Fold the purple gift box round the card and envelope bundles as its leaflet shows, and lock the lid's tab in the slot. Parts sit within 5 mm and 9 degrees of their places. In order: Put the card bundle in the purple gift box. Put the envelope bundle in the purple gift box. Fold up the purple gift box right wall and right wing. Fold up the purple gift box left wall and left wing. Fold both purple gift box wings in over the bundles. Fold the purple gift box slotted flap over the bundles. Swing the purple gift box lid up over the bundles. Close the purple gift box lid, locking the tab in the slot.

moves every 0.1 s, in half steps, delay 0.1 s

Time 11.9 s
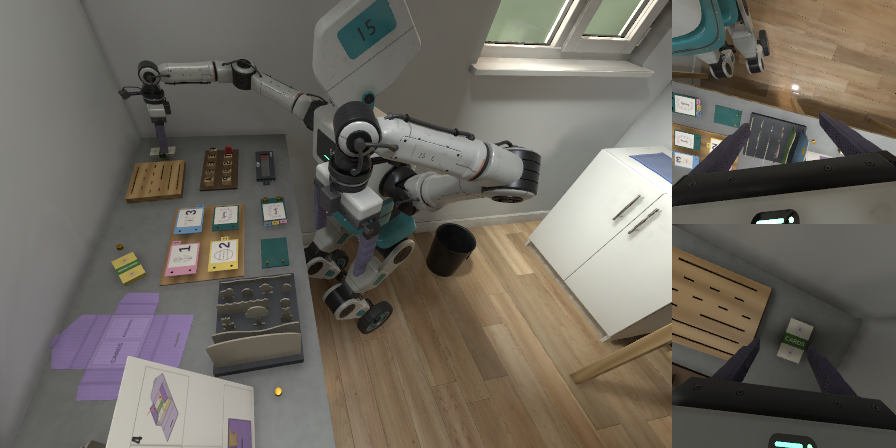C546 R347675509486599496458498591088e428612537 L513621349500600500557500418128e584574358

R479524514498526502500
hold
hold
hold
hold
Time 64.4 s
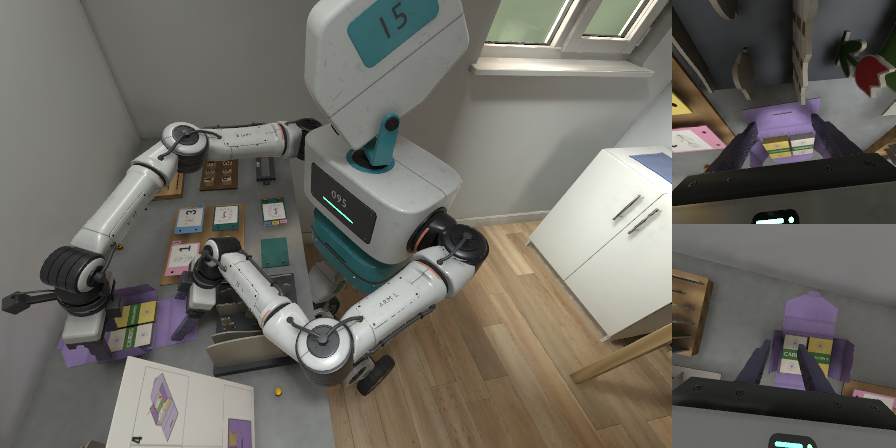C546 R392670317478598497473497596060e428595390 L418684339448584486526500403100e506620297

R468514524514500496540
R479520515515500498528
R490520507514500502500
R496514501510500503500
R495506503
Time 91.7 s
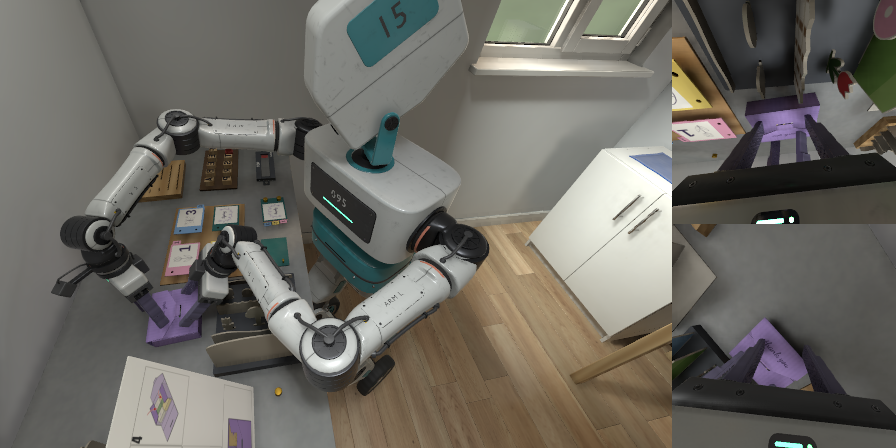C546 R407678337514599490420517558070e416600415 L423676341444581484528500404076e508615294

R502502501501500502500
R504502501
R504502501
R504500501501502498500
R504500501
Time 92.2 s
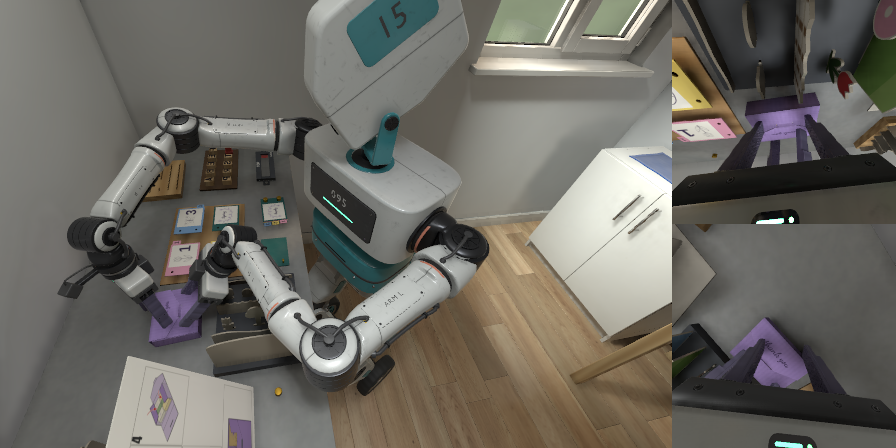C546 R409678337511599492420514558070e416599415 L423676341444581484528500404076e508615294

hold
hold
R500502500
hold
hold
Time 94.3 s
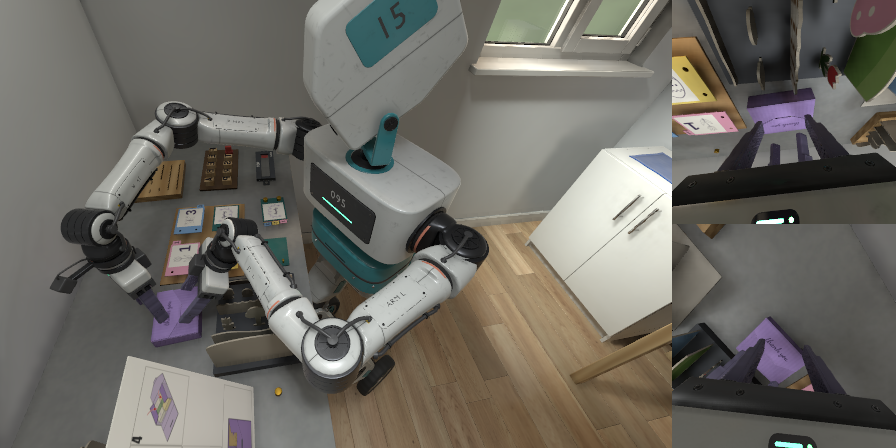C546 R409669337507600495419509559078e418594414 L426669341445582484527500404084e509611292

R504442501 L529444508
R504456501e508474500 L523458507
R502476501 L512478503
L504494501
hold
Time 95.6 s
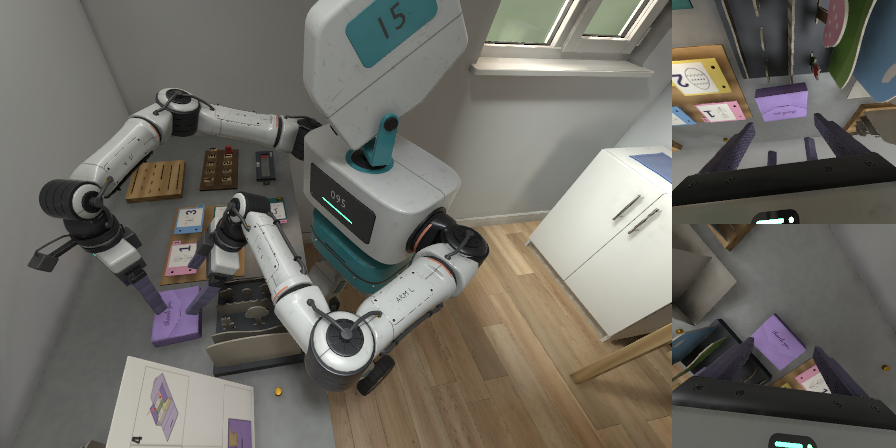C546 R410655337507600495419509559110e419587414 L432656343445582484528500404110e510603291

hold
hold
hold
hold
hold
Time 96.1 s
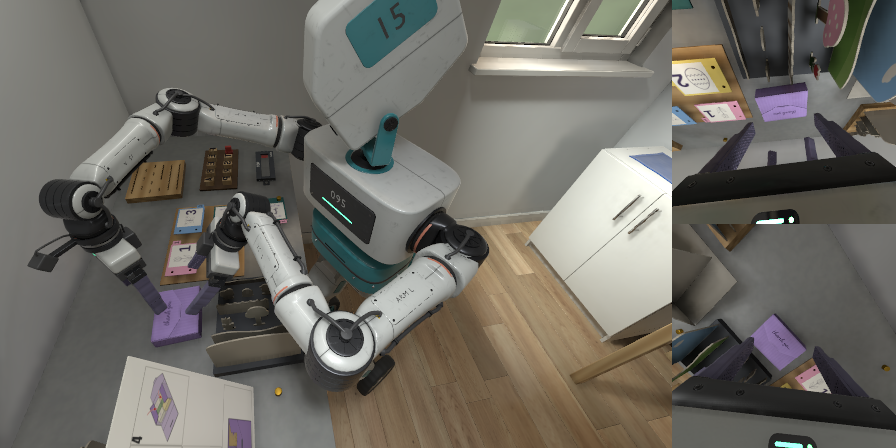C546 R410655337507600495419509559110e419587414 L432656343445582484528500404110e510603291

done
